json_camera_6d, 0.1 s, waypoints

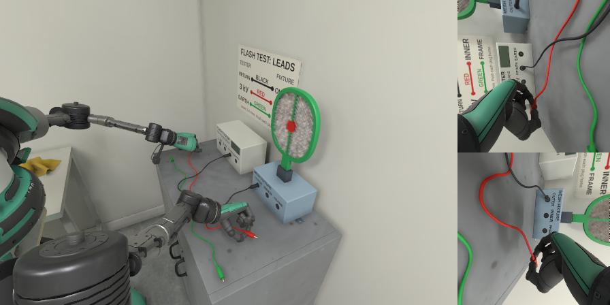R 61 238 656, 64 76 7, 48 -47 74, 2, tips 18 34 106, 19 58 108, 7 44 63, -10 41 56, -22 42 51. L -162 -11 1036, 12 19 97, -98 -11 15, 2, tips 18 -34 106, 19 -58 109, 7 -44 63, -10 -41 57, -22 -41 52. Base. Camera 1507, 0 -84 -54
{"right": {"position": [0.061, 0.238, 0.656], "rotation": [-0.600, 0.443, 0.666, 0.480, -0.467, 0.743], "gripper": 0.002, "thumb": [0.018, 0.034, 0.106], "index": [0.019, 0.058, 0.108], "middle": [0.007, 0.044, 0.063], "ring": [-0.010, 0.041, 0.056], "little": [-0.022, 0.042, 0.051]}, "left": {"position": [-0.162, -0.011, 1.036], "rotation": [-0.136, 0.975, -0.177, -0.983, -0.111, 0.148], "gripper": 0.002, "thumb": [0.018, -0.034, 0.106], "index": [0.019, -0.058, 0.109], "middle": [0.007, -0.044, 0.063], "ring": [-0.010, -0.041, 0.057], "little": [-0.022, -0.041, 0.052]}, "base": [0.000, 0.000, 0.000]}

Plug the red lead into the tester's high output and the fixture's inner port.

{"right": {"position": [0.064, 0.221, 0.681], "rotation": [-0.660, 0.518, 0.545, 0.265, -0.518, 0.813], "gripper": 0.000, "thumb": [0.021, 0.056, 0.092], "index": [0.023, 0.038, 0.093], "middle": [0.007, 0.045, 0.063], "ring": [-0.011, 0.043, 0.055], "little": [-0.021, 0.041, 0.052]}, "left": {"position": [-0.143, -0.009, 1.033], "rotation": [-0.279, 0.949, -0.147, -0.920, -0.220, 0.324], "gripper": 0.000, "thumb": [0.021, -0.056, 0.092], "index": [0.024, -0.036, 0.092], "middle": [0.007, -0.045, 0.063], "ring": [-0.010, -0.042, 0.056], "little": [-0.021, -0.041, 0.052]}, "base": [0.000, 0.000, 0.000]}
